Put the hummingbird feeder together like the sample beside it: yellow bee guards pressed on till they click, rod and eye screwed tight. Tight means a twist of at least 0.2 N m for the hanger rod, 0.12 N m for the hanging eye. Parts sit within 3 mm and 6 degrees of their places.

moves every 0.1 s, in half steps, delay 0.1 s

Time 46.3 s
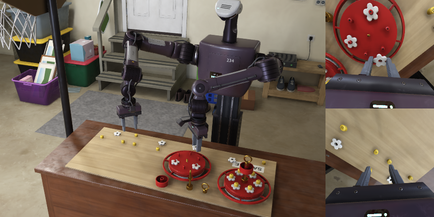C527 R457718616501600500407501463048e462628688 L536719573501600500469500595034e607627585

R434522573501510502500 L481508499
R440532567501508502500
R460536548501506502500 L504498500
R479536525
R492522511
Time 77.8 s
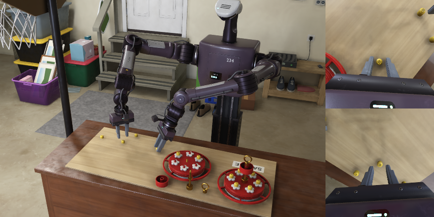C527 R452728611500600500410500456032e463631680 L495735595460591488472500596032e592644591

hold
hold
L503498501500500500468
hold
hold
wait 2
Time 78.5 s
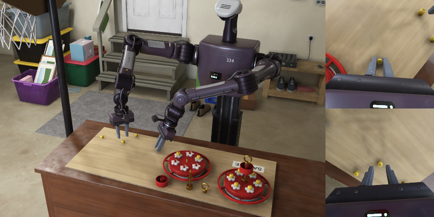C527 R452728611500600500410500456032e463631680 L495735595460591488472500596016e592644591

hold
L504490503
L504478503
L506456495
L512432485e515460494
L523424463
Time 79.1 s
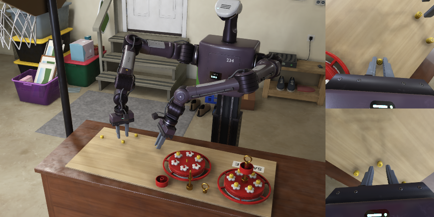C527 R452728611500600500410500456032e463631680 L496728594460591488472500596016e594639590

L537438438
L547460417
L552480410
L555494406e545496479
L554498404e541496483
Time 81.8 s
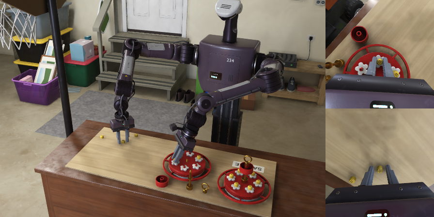C527 R453735611500600500410500456032e462636679 L515723556460591488472500596016e613637581

hold
R502498504500500500468 L503498501500500500512
hold
L504498503
R503498501
hold
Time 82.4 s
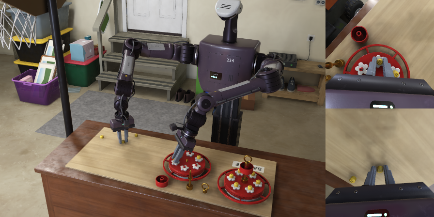C527 R453735611500600500410500456016e462636679 L515723557460591488472500596022e613637581

hold
R503490501 L503490501
R504478503 L503476501
R512458498 L519464506
R527438491 L548462513
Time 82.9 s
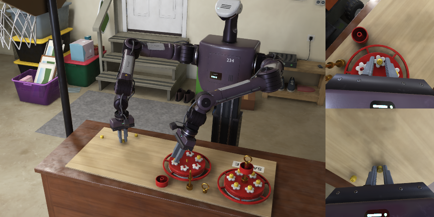C527 R453732611500600500410500456016e462634680 L515720557460591489472500596028e615634581

R548432479 L573468518
R574444468 L590482521e582484489
R590460460 L597492521e587488493
R592474456 L598498523e587496498
R592484456 L595500527e590498503
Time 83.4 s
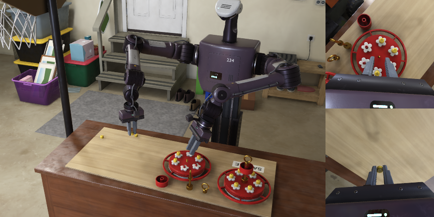C527 R470718602500600500410500456016e466629672 L536714562460591488472500596028e639630578

R595492457 L595498527e591500509
R597496456e535490437 L594498525e589500514
R597496456e544478434 L594500525e590504521
R597496456e549482434 L582500523e575504522
R595498457e551496433 L561500518
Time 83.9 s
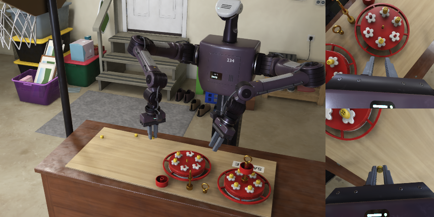C527 R495717590500600500410500456016e476624656 L562714568460591488472500596028e664630583

R592500456e552504435 L537498510500500500500
R591500454e557506436
R592500456e562508438 L501500502
R591500459e567506442
R581498465e568494453
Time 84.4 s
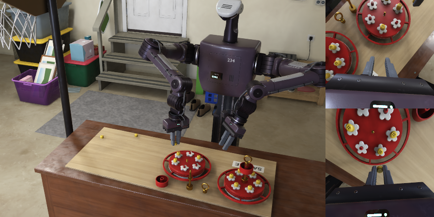C527 R521717577500600501410500456016e491625639 L569714570459591488472500596028e668631585

R561498475e558492465
R536496486e536500479
R513496495e516502492
hold
hold
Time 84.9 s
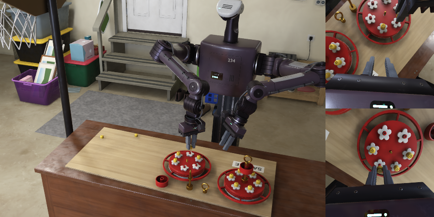C527 R533717571500600500410500456016e500624635 L569714570459591488472500596028e668631585

hold
hold
hold
R498500505 L498498505
hold
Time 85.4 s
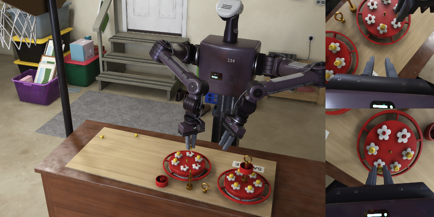C527 R533717571500600500410500456016e499624635 L569714570459591488472500596028e668631585

hold
hold
hold
R501512506
R502526508
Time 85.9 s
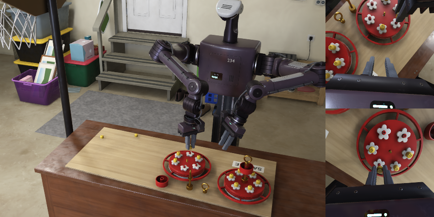C527 R533717572500600500410500456016e499624635 L569714570459591488472500596028e668631585

R499530507
R497526504
R497516504
hold
hold
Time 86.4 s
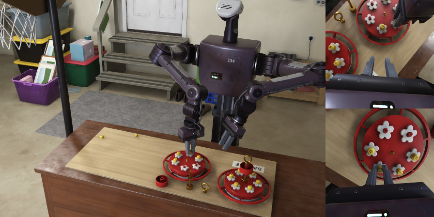C527 R533724572500600500410500456016e499628634 L569714570459591488472500596028e668631585

hold
hold
hold
hold
hold
R497498504500500500516
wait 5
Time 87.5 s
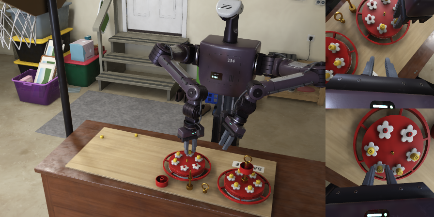C527 R533723572500600500410500456032e499628634 L569714570459591488472500596028e668631585

R500490504
R500476504
R487466514497496499500
R465460532497490499500
R442466548496484497500e443472550
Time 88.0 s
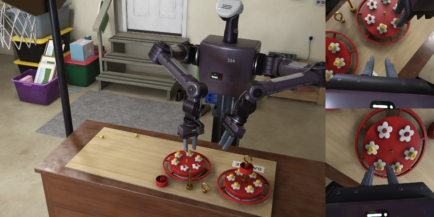C527 R531718574500600499411500454032e494624638 L569714570459591488472500596028e668631585

R428478560494480497500e431476566 L497498504
R422488566494476497500e428486574
R422492566495476496500e433494578
R423494565495476496500e439500582
R424498567495476496500e444502588
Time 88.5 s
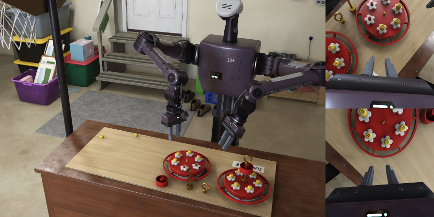C527 R511714590504600495422500437032e475620660 L568714570459591488472500596028e668631585

R424498567495476496500e453506588
R424498567495476496500
R424502567496476493500e460534587
R424504567496476493500
R423510565495476496500
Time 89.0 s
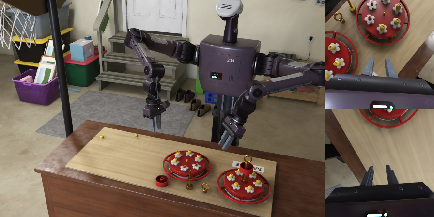C527 R490714608512599492439500421032e463626686 L568714570459591488472500596028e668631585

R425514564495476496500
R429526562497478495500
R435540557498480496500
R453546545499484498500e495536530
R475544526499490498500e497534506
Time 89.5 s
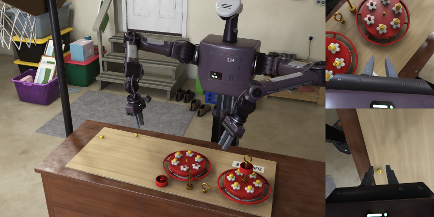C527 R470722624518598491457500410032e460636703 L568714570459591488472500596028e668631585

R490532512e497518499
R499514503e499504494
Re499502494
hold
hold
